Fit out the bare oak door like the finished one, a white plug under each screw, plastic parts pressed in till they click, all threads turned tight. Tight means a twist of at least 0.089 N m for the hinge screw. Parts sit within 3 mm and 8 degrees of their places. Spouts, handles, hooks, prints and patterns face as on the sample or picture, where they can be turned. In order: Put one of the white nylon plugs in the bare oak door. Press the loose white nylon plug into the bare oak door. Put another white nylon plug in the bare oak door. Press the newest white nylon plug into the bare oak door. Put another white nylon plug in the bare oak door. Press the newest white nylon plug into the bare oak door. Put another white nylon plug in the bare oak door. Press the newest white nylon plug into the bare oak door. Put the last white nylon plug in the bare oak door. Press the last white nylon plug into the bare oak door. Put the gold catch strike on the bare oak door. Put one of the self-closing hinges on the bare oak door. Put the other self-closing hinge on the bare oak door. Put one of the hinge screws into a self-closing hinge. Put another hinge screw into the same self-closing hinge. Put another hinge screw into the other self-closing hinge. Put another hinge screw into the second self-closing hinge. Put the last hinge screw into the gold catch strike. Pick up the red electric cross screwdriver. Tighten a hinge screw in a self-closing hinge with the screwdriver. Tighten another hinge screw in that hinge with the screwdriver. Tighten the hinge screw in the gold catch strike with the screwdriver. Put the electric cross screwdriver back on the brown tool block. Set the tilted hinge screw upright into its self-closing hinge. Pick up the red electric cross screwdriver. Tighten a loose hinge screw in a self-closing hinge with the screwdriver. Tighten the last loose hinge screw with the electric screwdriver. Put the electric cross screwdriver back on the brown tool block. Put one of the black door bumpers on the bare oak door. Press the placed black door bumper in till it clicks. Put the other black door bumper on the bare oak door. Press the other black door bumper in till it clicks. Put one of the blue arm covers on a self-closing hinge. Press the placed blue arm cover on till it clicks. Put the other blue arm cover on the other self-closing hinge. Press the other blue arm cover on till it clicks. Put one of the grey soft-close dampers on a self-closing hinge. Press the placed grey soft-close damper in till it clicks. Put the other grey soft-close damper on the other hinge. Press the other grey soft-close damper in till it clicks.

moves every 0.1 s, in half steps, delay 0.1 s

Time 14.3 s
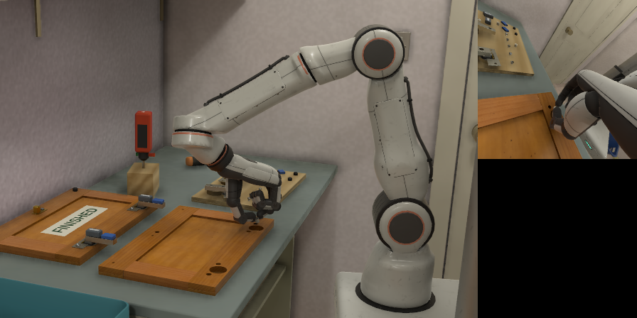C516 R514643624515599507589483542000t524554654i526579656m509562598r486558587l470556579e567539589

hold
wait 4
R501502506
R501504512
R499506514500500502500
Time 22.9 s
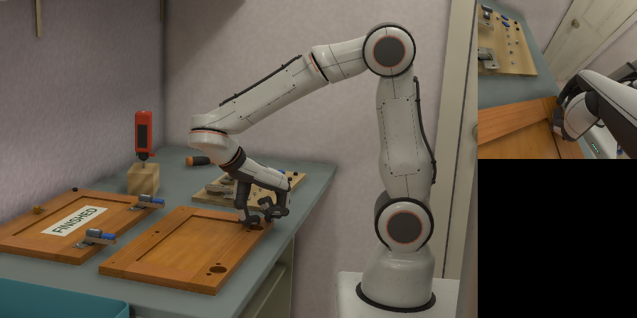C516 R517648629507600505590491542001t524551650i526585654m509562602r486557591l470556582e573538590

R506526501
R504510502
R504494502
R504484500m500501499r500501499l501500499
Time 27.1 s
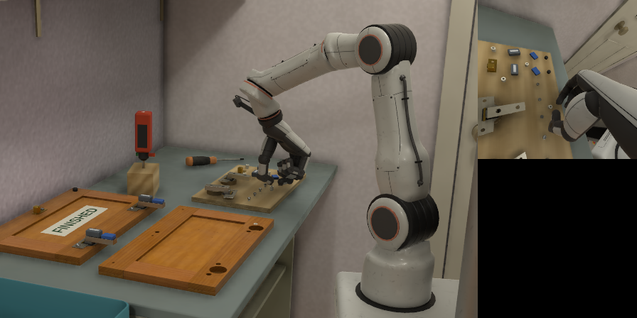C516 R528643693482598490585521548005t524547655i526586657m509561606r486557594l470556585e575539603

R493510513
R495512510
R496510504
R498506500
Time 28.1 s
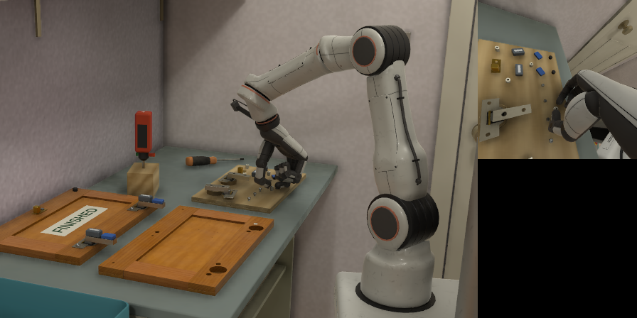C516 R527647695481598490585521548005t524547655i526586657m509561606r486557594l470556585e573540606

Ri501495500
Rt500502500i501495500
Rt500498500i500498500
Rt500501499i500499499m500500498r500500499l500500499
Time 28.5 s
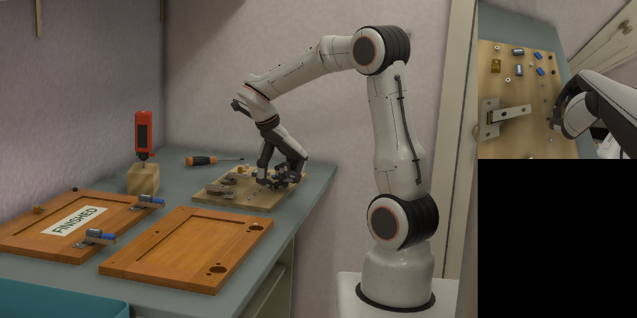C516 R527646695481598490585521548000t524553655i526579657m509561606r486557594l470556585e573540606

Ri500499498m500500496r500500496l501501497
Rt500503499i500498499m500500495l501500496
Rm500500496r500500496l501501496
Rm500500496r500501497l500501497
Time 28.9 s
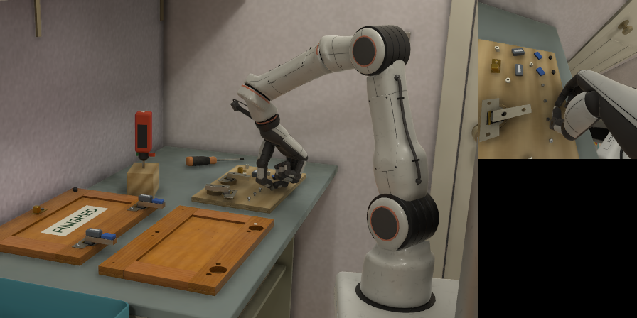C516 R527647695481598490585521548000t524553654i526579656m509561603r486557591l470556583e573540606

Rm500501497r500501497
Rr499501498
Rl500500499
R502498500
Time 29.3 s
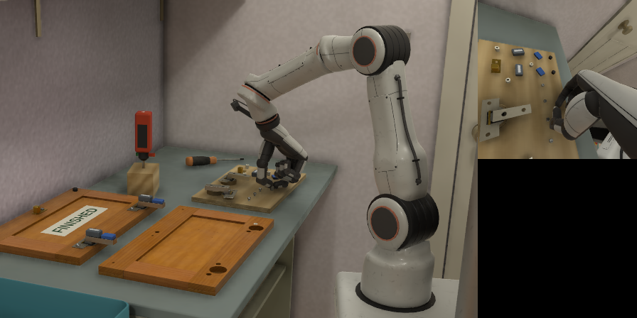C516 R527646695481598490585521548000t524553654i526579657m509562598r486558587l470557579e573540606

R502494500
R500490498i501498499m500500499
R500486498
R500484498i500498499
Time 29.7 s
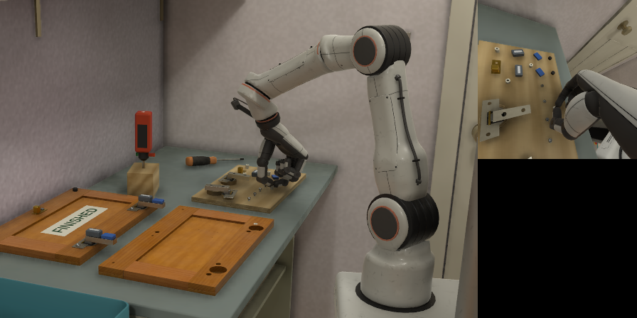C516 R527646696481598490585521548000t524553654i526578657m509562597r486558587l469557578e573540606

R499484492
R496488482500500498500
R493492464502502496500
R487496445503502494500
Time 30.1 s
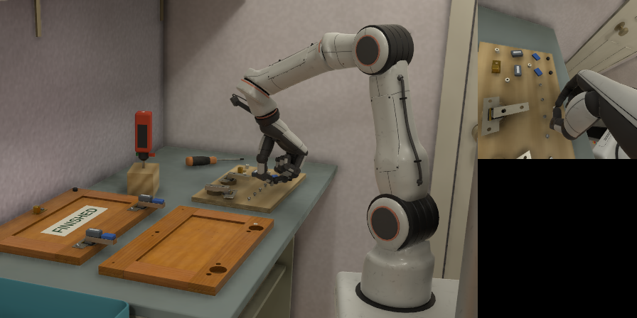C516 R526642693482598490586520548000t524553654i526578657m509562597r486558586l469557578e574539604

R483498423505502492500
R480498407505502490500
R477500394503502488500
R475500390503502486500
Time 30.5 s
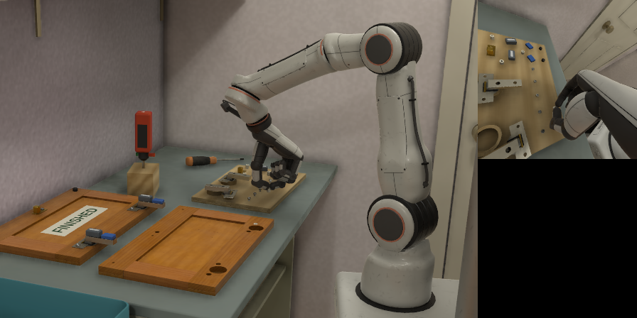C516 R523642676489599495587512547000t524553654i526578657m509562597r486558586l469557578e576538597

R474500386505502486500
R474500386505502488500
R474500386503502488500
R474502388501502488500
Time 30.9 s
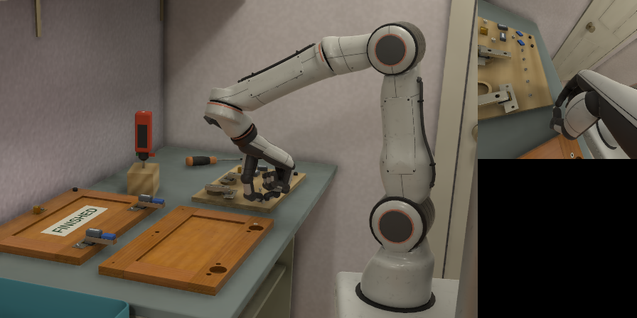C516 R518642652499600501589501546000t524553654i526578657m509562597r486558586l469557578e578537592

R474502388501504488500
R474500388503504488500
R475500394503502488500
R478502408501502490500
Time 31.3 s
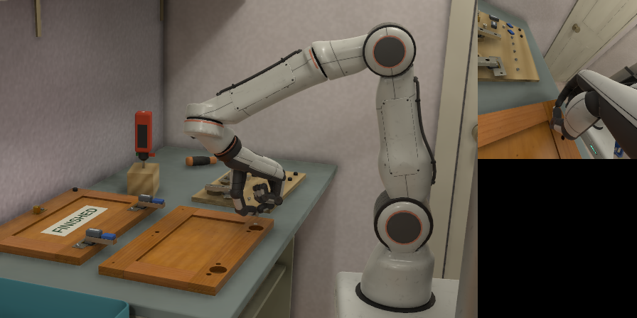C516 R514642628508599506589490544000t524553654i526578657m509562597r486558586l469557578e573538590

R484502425499502492500
R487502445497502494500
R491504465498502496500
R494506482
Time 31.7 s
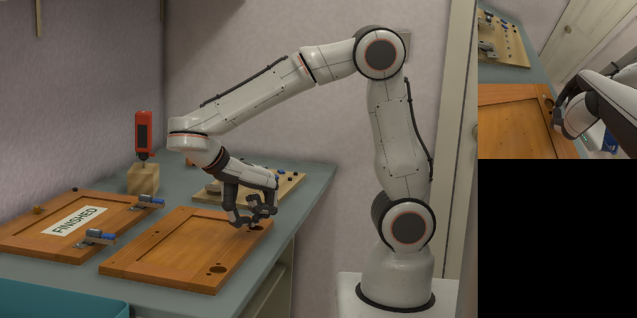C516 R511642614514599508589484543000t524553654i526578657m509562597r486558586l469557578e567539587

R499506494
hold
hold
hold
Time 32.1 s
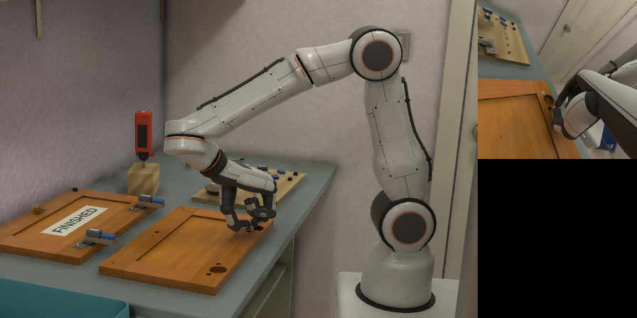C516 R510643612515599507589483542000t524553654i526578657m509562597r486558586l469557578e565540587

hold
hold
R502500502
hold
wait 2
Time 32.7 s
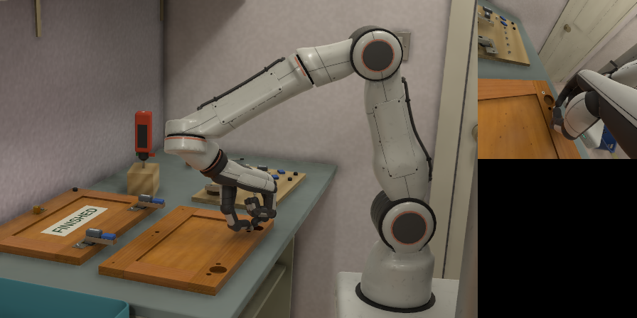C516 R510643612515599507589484542000t524553654i526578657m509562597r486558586l469557578e565539587

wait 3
R498502504
R495504508
R495506510
R497504510
R499504506
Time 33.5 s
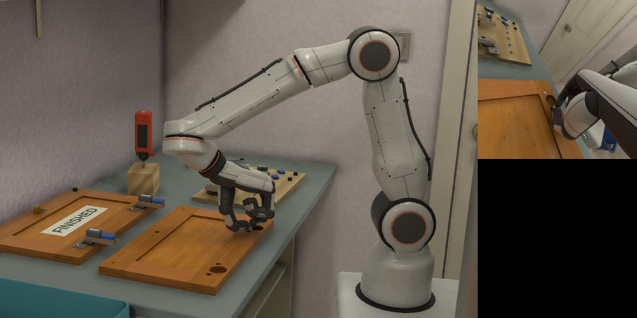C516 R510644613515599507589484542000t524553654i526578657m509562597r486558586l469557578e564540587

hold
R500502500
R500502500
hold
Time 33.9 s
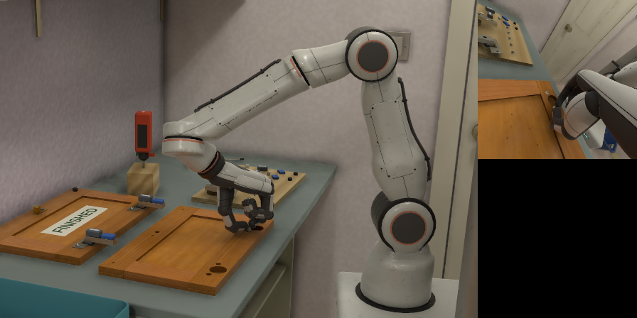C516 R509645614515599507589484542000t524553654i526578657m509562597r486558586l469557578e563540588

R502500500
hold
hold
hold
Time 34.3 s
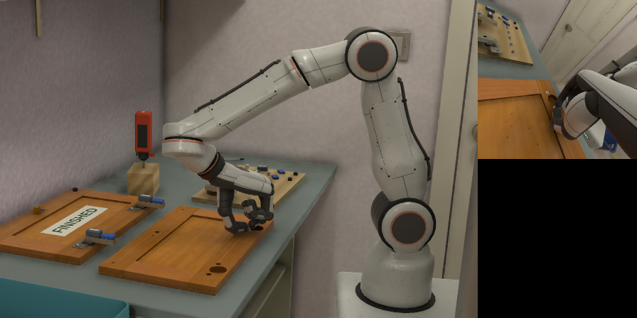C516 R509646614515599507589484542000t524553654i526578657m509562597r486558586l469557578e563540588

R500502502
R500502500500500502500
R500502500498500504500
R502500502497500508500
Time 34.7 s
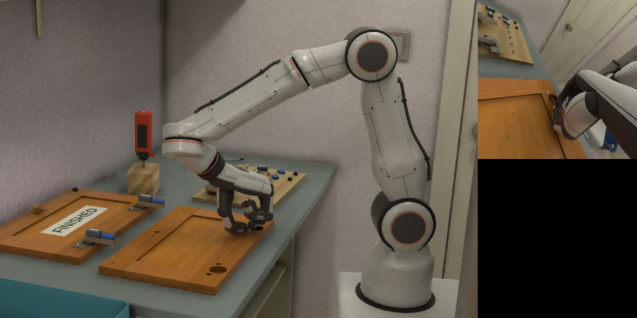C516 R509646614514599507589484542000t524553654i526578657m509562597r486558586l469557578e563540588

R502500502493500513500
R504500502492500519500
R504500502490500525500
R506500503486500527500
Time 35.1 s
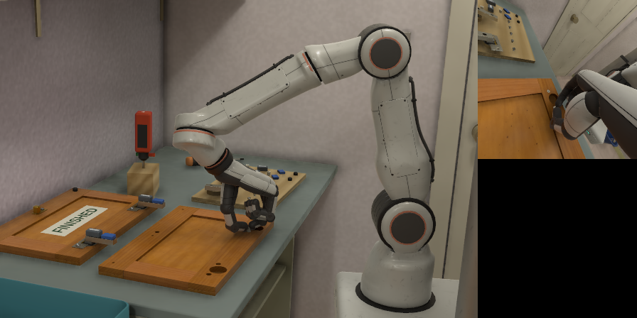C516 R509646614503600502590497543000t524554654i526579657m509562597r486558586l469557578e570538588

R508498503486500527500t501502499
R508498503486500529500
R508500505488500527500
R506500503491500517500
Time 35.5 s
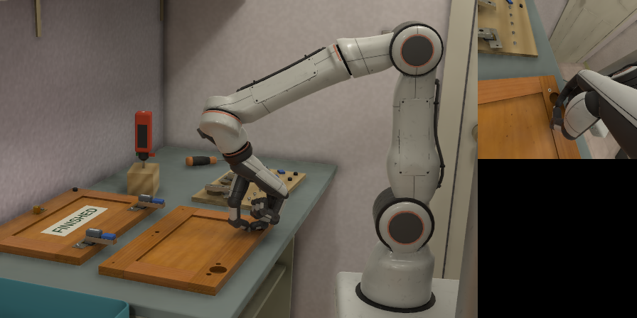C516 R509646614481598492589520542000t524553654i526578657m509562597r486558586l469557578e585537587

hold
hold
Rt500502499
Rt500501500i500499500
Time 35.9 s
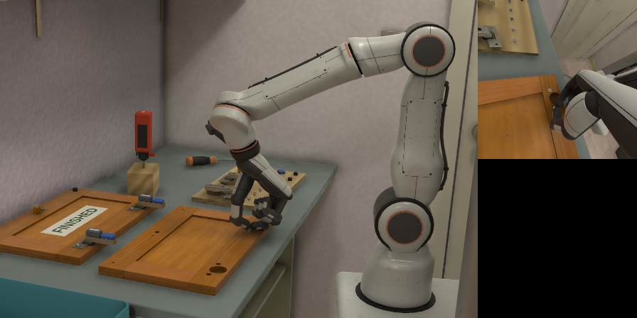C516 R509646614477597489587526541000t524553654i526578656m509562597r486558586l469557578e591537586

R502498502t500499500i500501500
Rt500498500i500502500
Rt500497500i500503500
R500500500t500496500i499505500m500500502r500500502l500500501
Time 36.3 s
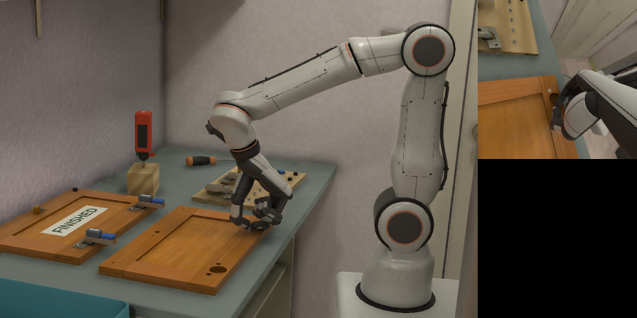C516 R509646614477597489587525541000t524552654i526579657m509562597r486558586l469557578e591537586

Ri499505500m500499504r500500503l501499503
Rt500499500m500498505r500499504l501498504
Rm499499505r500500503l501498504
Rr500500503l500500503
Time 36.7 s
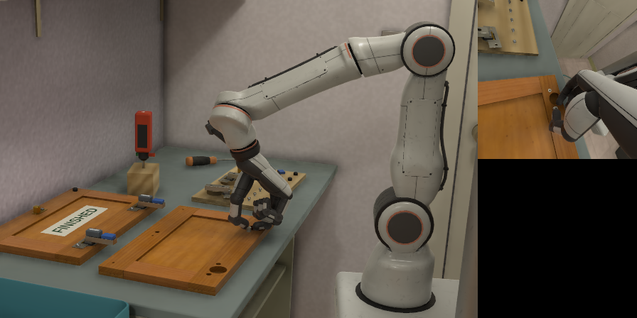C516 R509646614477597489588525541002t524549654i525584656m509561601r486557590l470556582e591537586

R500498500m500501503r500500503
R498498500502500496500m500501502
R498498498505500490500m500501502l501500501
R496500494510500481500
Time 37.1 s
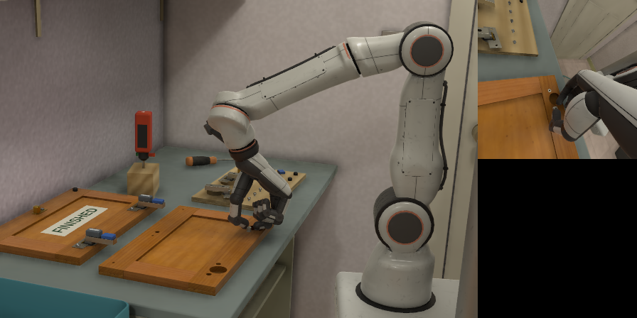C516 R509646614479597490588523541003t524549654i525585657m509561605r486557593l469556584e590537586

R493500493512500475500
R496500496507500483500
hold
R502500500500500500500
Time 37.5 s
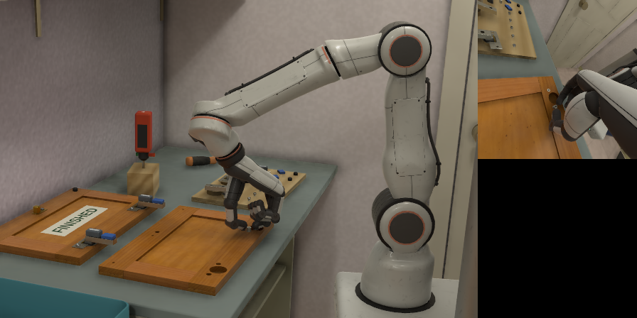C516 R509646613492600497590508543003t524549654i525585657m509562605r486557594l470556585e580537587

hold
hold
hold
R502492500
R502486502500500498500
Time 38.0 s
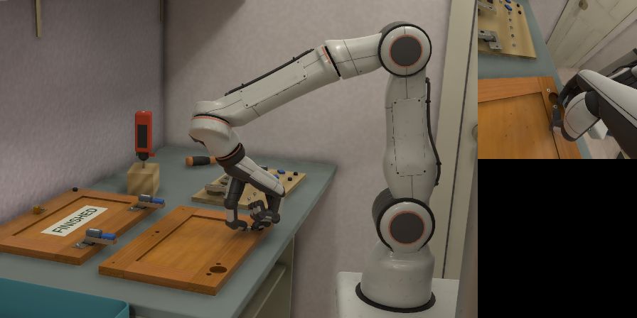C516 R509646613492600497590508543003t524549654i525585657m509562605r486557594l470556585e580537588

R504488504503500494500
R507496507505500490500
R511500509507500483500
R515502511510500479500
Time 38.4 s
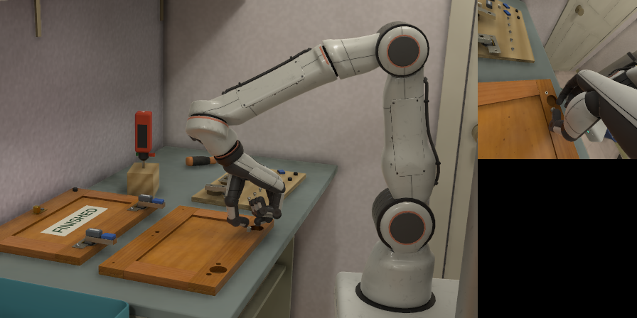C516 R510644614496600499590504543003t524549654i525585657m509562605r486557594l470556585e578537588

R513502509509500483500
R509502507505500490500
R504502506503500494500
R502506502
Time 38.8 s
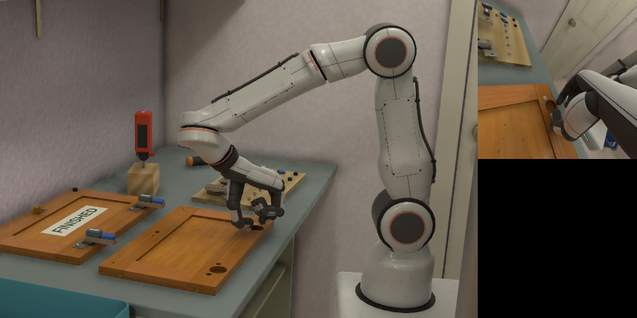C516 R513644616509600504590490543003t524549654i525585657m509562605r486557594l470556585e572538588

R502506500
R502506500
R502506500t500499501
R502508500
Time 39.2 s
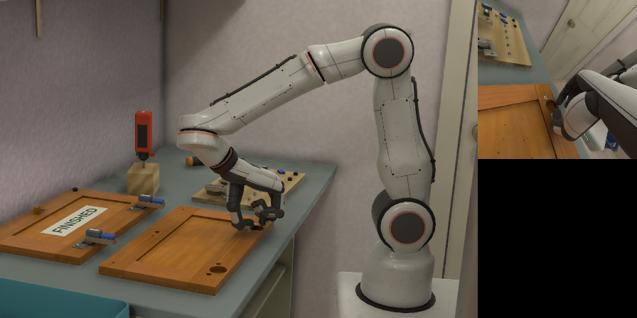C516 R513645616509599505590490542002t524550653i525585657m509562605r486557594l470556585e571538588

R502510500t500498502
R502512502
R502510502
Rt501497503
